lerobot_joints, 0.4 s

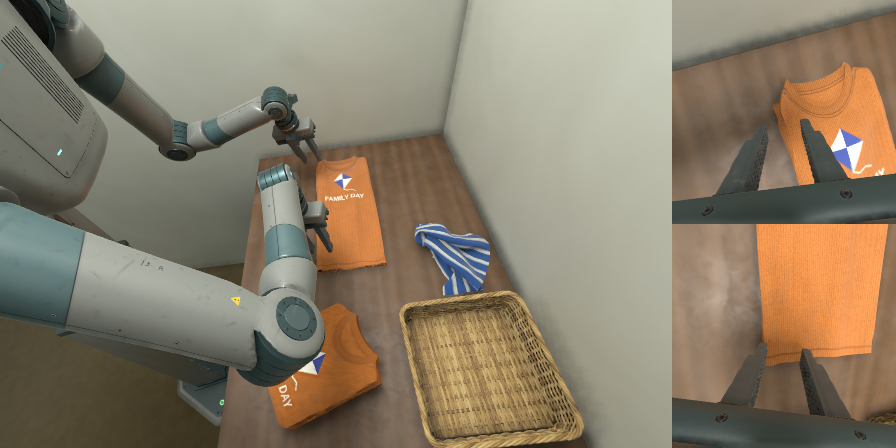R joints 46 21 -90 107 -145 90 19, 455 -45 77, 18 -6 -98, 91 -37 19, 43. L joints 3 18 -9 109 8 -96 81, 515 333 80, 25 14 -96, 91 -37 19, 44. Torso joints 924. Base. Camera 457 -519 764, 7 61 -79, 96 -27 -12
{"right_j1.pos": 46.0, "right_j2.pos": 21.3, "right_j3.pos": -90.4, "right_j4.pos": 107.1, "right_j5.pos": -144.7, "right_j6.pos": 89.5, "right_j7.pos": 19.4, "right_grip.pos": 34, "left_j1.pos": 3.1, "left_j2.pos": 18.2, "left_j3.pos": -8.8, "left_j4.pos": 109.0, "left_j5.pos": 7.6, "left_j6.pos": -95.6, "left_j7.pos": 81.5, "left_grip.pos": 34, "t1.pos": 924.2, "forward.pos": 0.0, "left.pos": 0.0, "turn_left.pos": 0.0}

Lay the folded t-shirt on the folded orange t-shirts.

{"right_j1.pos": 46.2, "right_j2.pos": 16.2, "right_j3.pos": -83.9, "right_j4.pos": 99.6, "right_j5.pos": -141.3, "right_j6.pos": 92.2, "right_j7.pos": 27.9, "right_grip.pos": 36, "left_j1.pos": 4.2, "left_j2.pos": 20.8, "left_j3.pos": -15.2, "left_j4.pos": 112.3, "left_j5.pos": 10.9, "left_j6.pos": -96.8, "left_j7.pos": 73.9, "left_grip.pos": 36, "t1.pos": 924.5, "forward.pos": 0.0, "left.pos": 0.0, "turn_left.pos": 0.0}
